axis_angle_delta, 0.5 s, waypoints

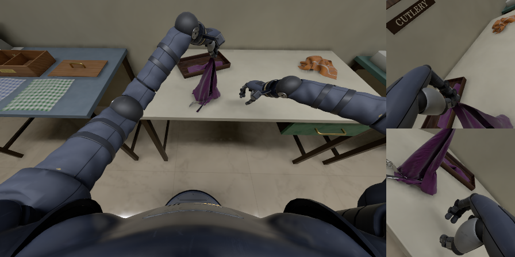R 595 -263 936, 16 6 -99, 93 34 17, 30, tips 15 24 124, 23 70 125, 7 69 125, -10 40 66, -21 39 60. L 709 -93 1097, 29 -22 -93, -76 54 -36, 0, tips 12 -43 124, 23 -45 124, 7 -53 127, -10 -43 56, -22 -42 51. Base. Head 0 57. Camera 120 0 1402, 54 0 -84, 0 -100 0

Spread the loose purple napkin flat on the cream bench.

right position: 0.0 0.0 0.0; gripper: 3.0; thumb: 0.0 0.0 0.0; index: 0.0 0.0 0.0; middle: 0.0 0.0 0.0; ring: 0.0 0.0 0.0; little: 0.0 0.0 0.0
left position: 1.1 -0.6 1.3; rotation: -0.60 -0.80 0.00 3.6; thumb: 0.6 -2.9 -1.4; index: -0.5 1.2 -0.6; middle: -0.3 1.7 -1.0; ring: 0.0 0.0 0.0; little: 0.0 0.0 0.0
base: 0.0 0.0 0.0
